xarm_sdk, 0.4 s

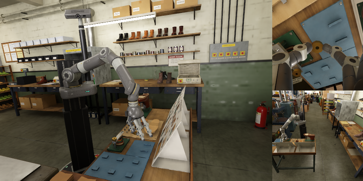R 666 264 907, 1 0 -100, 98 20 1, 22, tips 0 -24 175, 30 108 170, 0 21 178, -30 103 173. Base. Camera 1471 -145 1367, -86 46 -21, 49 87 -7
arm.set_servo_cartesian([665.9, 263.9, 907.0, 179.7, -0.2, 101.3])
arm.set_gripper_position(123)
arm.move_thumb(0.0, -24.4, 175.4)
arm.move_index(30.3, 107.5, 170.5)
arm.move_middle(0.0, 20.8, 177.6)
arm.move_ring(-30.3, 102.9, 172.7)
base.move(0.0, 0.0, 0.0)

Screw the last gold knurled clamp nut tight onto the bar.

arm.set_servo_cartesian([639.1, 250.9, 914.5, 180.1, -0.1, 148.5])
arm.set_gripper_position(42)
arm.move_thumb(0.0, -9.9, 169.9)
arm.move_index(30.3, 104.6, 172.2)
arm.move_middle(0.0, -1.5, 168.7)
arm.move_ring(-30.3, 99.3, 174.8)
